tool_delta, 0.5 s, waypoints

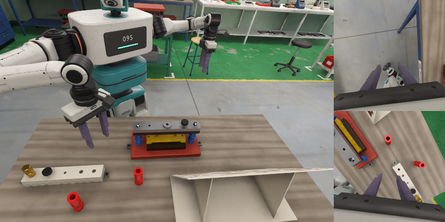R -200 477 387, 0 100 0, -58 0 -81, 52. L 247 464 945, 0 100 0, 11 0 -99, 60. Base. Camera 643, 5 66 75, 100 -7 0

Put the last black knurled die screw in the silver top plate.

R412634553500499429500 L500500500500500500499 B500500500
